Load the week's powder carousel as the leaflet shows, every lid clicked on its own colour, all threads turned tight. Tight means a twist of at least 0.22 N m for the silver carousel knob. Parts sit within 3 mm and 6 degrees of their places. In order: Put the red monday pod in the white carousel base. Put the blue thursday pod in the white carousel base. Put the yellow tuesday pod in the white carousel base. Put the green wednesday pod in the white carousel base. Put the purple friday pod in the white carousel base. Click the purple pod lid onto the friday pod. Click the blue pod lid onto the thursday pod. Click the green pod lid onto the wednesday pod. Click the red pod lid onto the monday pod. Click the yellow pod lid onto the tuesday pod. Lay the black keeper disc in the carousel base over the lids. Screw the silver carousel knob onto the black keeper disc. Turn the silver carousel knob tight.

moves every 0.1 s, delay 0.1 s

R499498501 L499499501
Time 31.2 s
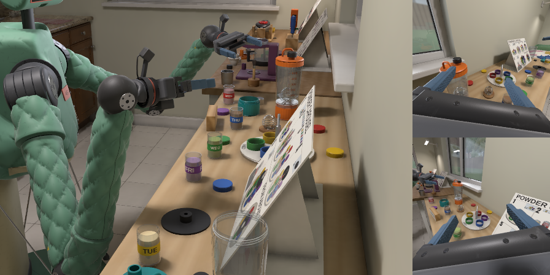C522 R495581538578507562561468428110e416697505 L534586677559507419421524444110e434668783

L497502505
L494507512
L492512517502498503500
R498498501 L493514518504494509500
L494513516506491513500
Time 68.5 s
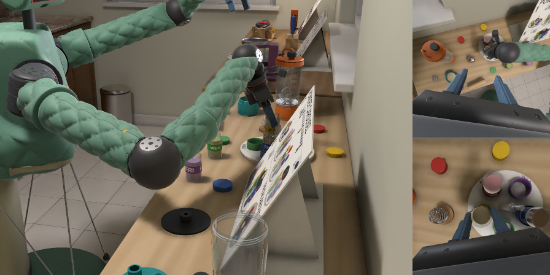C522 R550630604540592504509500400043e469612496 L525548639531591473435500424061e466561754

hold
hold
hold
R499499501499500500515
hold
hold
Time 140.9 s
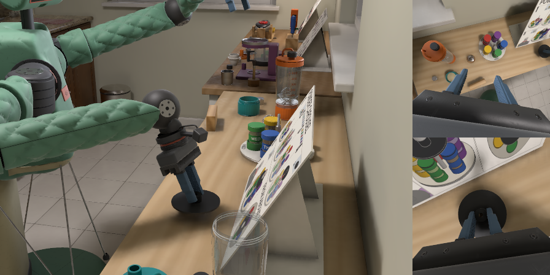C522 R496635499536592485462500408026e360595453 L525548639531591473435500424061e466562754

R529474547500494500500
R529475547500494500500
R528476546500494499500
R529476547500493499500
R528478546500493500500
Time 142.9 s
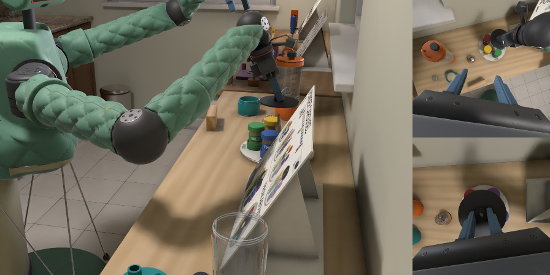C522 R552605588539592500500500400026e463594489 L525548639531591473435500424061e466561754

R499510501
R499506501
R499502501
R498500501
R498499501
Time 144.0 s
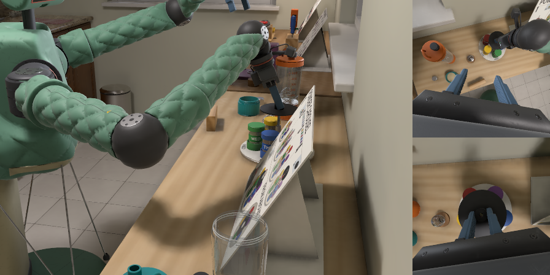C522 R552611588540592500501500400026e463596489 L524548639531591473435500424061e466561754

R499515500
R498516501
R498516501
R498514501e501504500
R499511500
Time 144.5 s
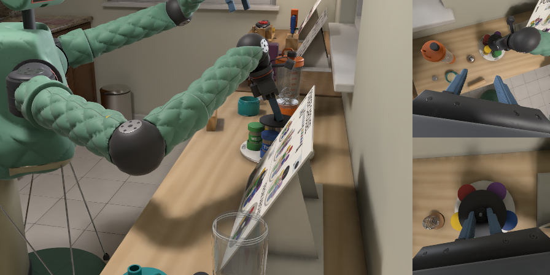C522 R552620588539592500501500400026e461600487 L524548639531591473435500424061e466561754

R499505500
hold
hold
R499499501500500500516
hold
hold
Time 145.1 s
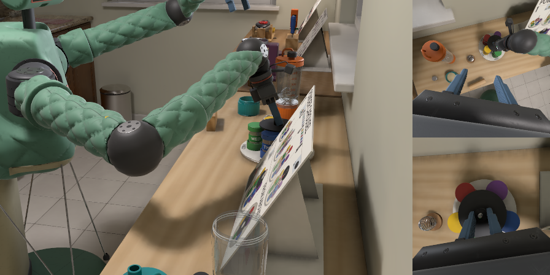C522 R552623588540592501501500400026e461600487 L524548639531591473435500424061e466561754

hold
hold
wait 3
R498489501
R497479502
R493474506
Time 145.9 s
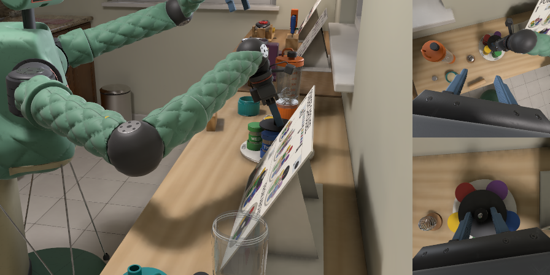C522 R552622588539592501501500400042e461600487 L525548639531591473435500424061e466561754

R488477511500500500514
R479486519
R471496525
R466503530499496501500
R465506531498492502500e510501510
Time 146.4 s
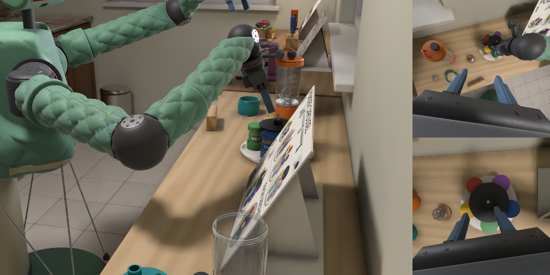C522 R544614595540592501501500400056e463597489 L524548639531591473435500424061e466561754

R468506530497487502500e509499509
R473505526496484502500
R476504524496482503500
R479504523497481503500
R480504522497481503500
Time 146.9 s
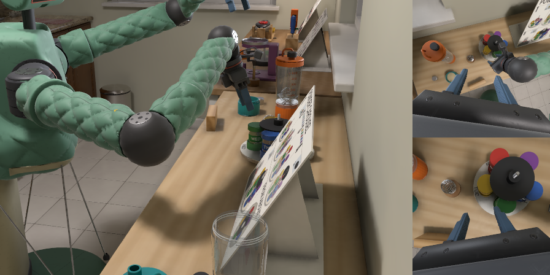C522 R528617610535593505527494404056e467597493 L524548639531591473435500424061e466561754

R481504521496481503500
R482503522496482503500
R484503522496482503500
R484503522496481503500
R485503521496481503500
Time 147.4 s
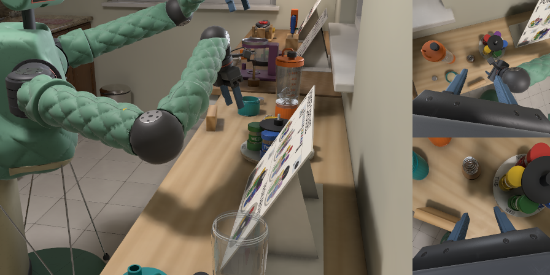C522 R520620620528596509558490419056e473598499 L524548639531591473435500424061e466561754

R486502521497482503500
R487502521497482503500e512501514
R488502522496482503500
R488502522496482503500
R489503523496481503500
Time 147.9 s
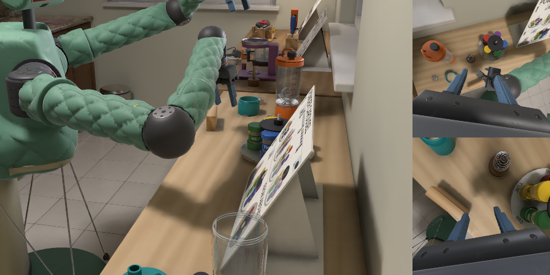C522 R514622630521597510579489440056e478597505 L524548638531591473435500424061e466561754

R490503522497481503500
R492502522497482502500
R493502523496482502500
R494502524496482503500
R495502525496481503500
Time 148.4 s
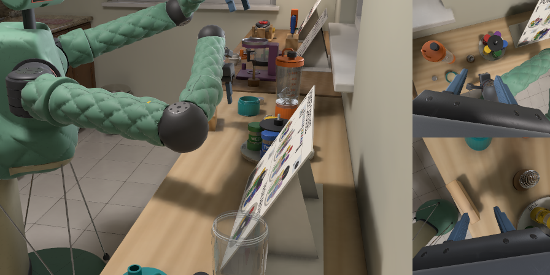C522 R510624641513599509595490469056e485598515 L525548638531591473435500424061e466561754

R496502526496481503500
R497502526496481503500e516501529
R499501527496481503500e515500530 Le502503498
R502500528497482502500e515499531
R504502530497482502500e515502533
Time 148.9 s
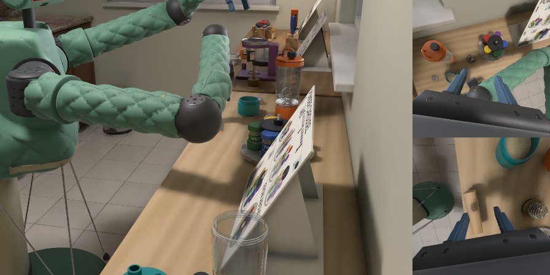C522 R509626655504600505600495507056e494597532 L524548639531591473435500424061e466561754

R507501531497482502500e515503535
R511501535497484502500
R515499538497488502500
R521502543498493501500
R527500546
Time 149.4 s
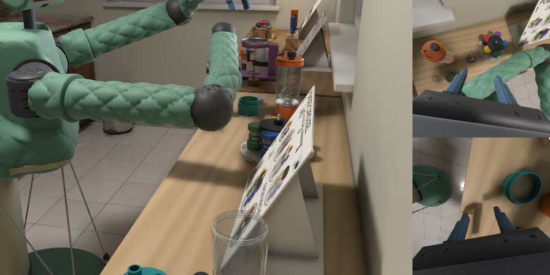C522 R514627672499600500594501533056e501596553 L524548639531591473435500424061e466561753

R531499546
R534498545
R537498541
R538497539
R540497539
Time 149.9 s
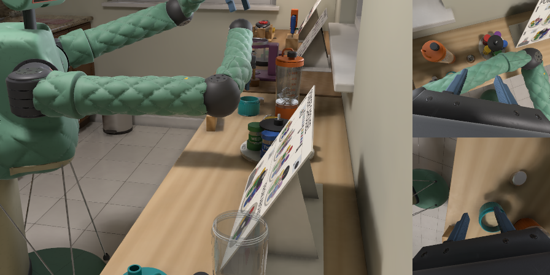C522 R532628695499600499594501534056e505595577 L525548639531591473435500424061e466561753

R539498538
R534502532
R526507524
R516511514
R507513506
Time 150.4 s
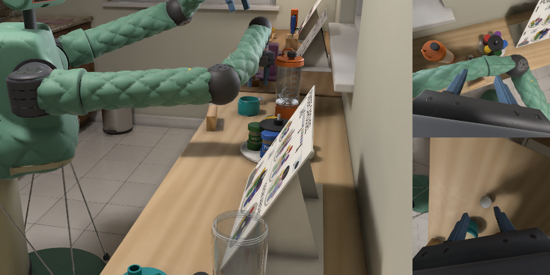C522 R548629710499600499594501534056e506594593 L524548639531591473435500424061e466561753

R502510500
R500507499
R499503500
R499502500
hold
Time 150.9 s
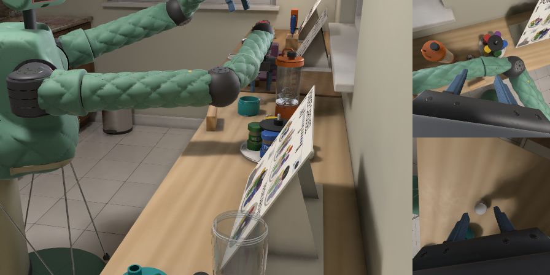C522 R550634712500600500594500534056e506596595 L524548639531591473435500424061e466561753

hold
hold
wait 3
R499498499
hold
hold
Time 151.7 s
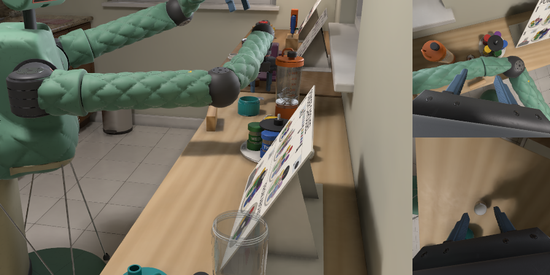C522 R550634712500600500594500533056e506596595 L524548639531591473435500424061e466561753

hold
R498506498
R498514497500499500500
R498520497
R499519498
R498517499
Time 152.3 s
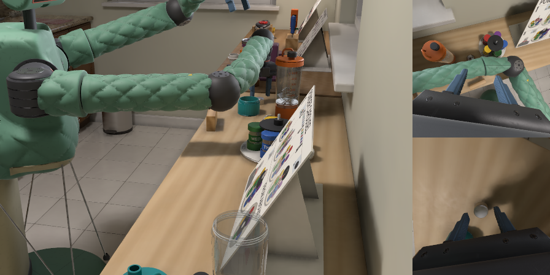C522 R549642711500600500594500534056e506600593 L524548639531591473435500424061e466561753

R499512500500500499460
R499506500500500499460
R499502500500500500460
R498500500500500500461
hold
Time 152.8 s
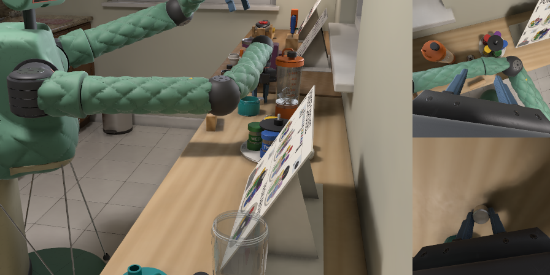C522 R550645711500600500594500534033e506602593 L524548639531591473435500424061e466561753

hold
hold
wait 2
R499490500
R499478500
R498461499500499500500
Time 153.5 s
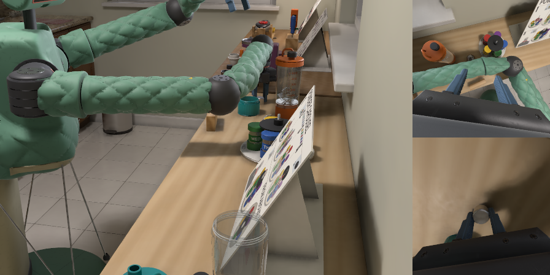C522 R550644711500600500594500534033e506602593 L525548639531591473435500424061e466561753

R496450497500497500500
R494452493500495500500
R492461488500492500500
R490480483500492500500
R487495477500491500500
